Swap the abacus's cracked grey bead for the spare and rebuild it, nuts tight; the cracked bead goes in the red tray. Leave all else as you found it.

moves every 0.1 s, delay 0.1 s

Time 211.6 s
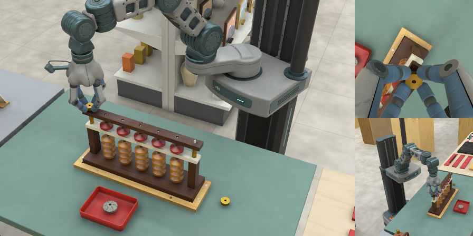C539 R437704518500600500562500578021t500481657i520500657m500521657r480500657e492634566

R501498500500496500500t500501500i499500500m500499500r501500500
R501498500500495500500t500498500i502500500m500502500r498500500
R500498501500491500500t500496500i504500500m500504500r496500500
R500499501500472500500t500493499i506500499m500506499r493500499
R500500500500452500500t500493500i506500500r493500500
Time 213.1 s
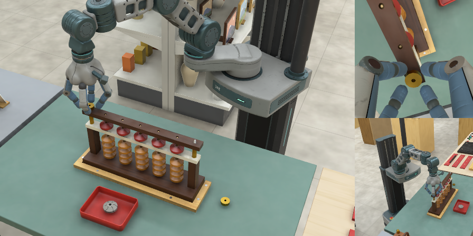C539 R437703518500600500400500504036t500472657i528500657m500528657r472500657e490637568

R501500500500439500500
R500500500500439500500
R500500500501439500500
R500499500501439500500
R500500500500439500500e497505502
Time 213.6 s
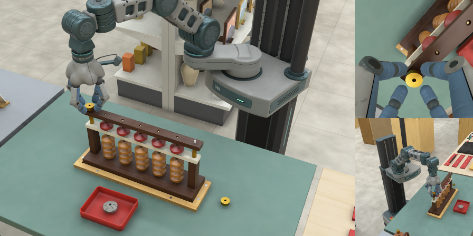C539 R437703519500600500463500407036t500472657i528500657m500528657r472500657e489640569

R500500500500440500500
R500500501500440500500
R500500499500439500500
R500500500500439500500e498504501
R500500500500440500500e498503500
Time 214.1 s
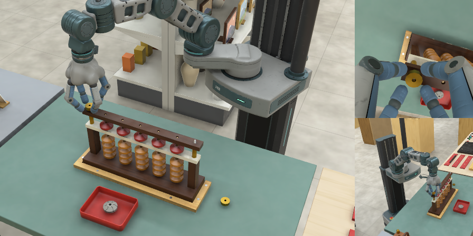C539 R437703519500600500558500418036t500472657i528500657m500528657r472500657e487642570

R500499500500442500500e496512504
R500500500500443500500
R500501501500443500500
R500500500500443500500
R500500500500460500500
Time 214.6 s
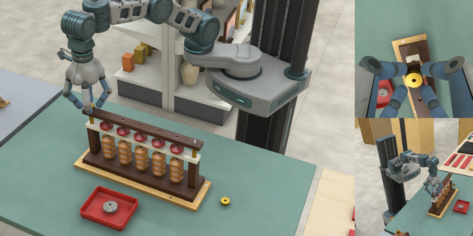C539 R437703519500600500599500512036t500472657i528500657m500528657r472500657e484647571

R500500500500483500500
hold
hold
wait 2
R500501500
hold
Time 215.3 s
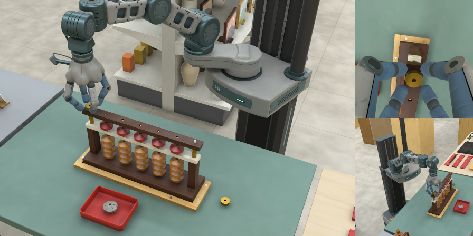C539 R437703518500600500589500546036t500472657i528500657m500528657r472500657e483647571

hold
R500500500
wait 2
Rt500504500i496500500m500496500r505500500
R500500500500501500500
R500500500500502500500t500504500i495500500r505500500
R500500500500503500500t500504500i495500500m500496500r505500500
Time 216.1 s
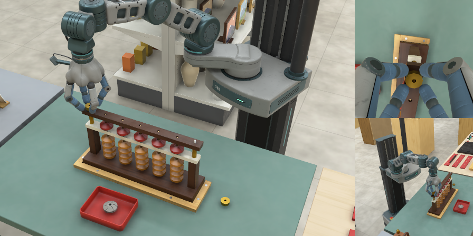C539 R437703518500600500589500545030t500476657i525500657m500525657r476500658e483647571

R500500500500504500500t500504500i495500500m500496500r505500500
R500500500500509500500t500504500i495500500m500496500r502500500
R500500500500528500500t500501499i497500499m500498499r504500498
R500500500500548500500t500505497i491500495m500491496r511500495
R501500499500557500500t500509495i485500492m500484492r517500491e512489495
